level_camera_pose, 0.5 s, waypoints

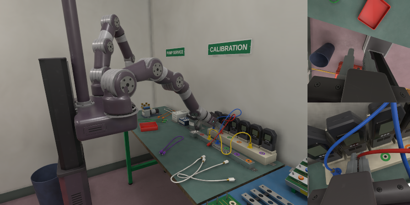R 399 444 1036, 78 59 20, 25 0 -97, 7. L -168 229 1277, 1 100 0, 51 0 -86, 23. Base. Camera 533, -1 25 97, 100 5 0
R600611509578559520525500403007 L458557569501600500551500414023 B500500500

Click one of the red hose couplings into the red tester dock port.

R598618507575563520526499403000 L458557569501600501551500414023 B500499500
